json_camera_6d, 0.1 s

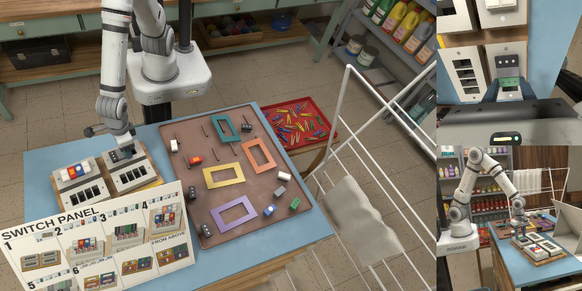R -322 16 1013, -7 58 81, -52 -72 46, 44. Base. Camera 1779, 10 -58 -81
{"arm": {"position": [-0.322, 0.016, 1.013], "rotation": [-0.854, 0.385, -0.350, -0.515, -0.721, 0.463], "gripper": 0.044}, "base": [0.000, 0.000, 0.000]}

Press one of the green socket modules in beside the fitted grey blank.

{"arm": {"position": [-0.322, 0.015, 1.011], "rotation": [-0.854, 0.388, -0.346, -0.515, -0.723, 0.460], "gripper": 0.035}, "base": [0.000, 0.000, 0.000]}
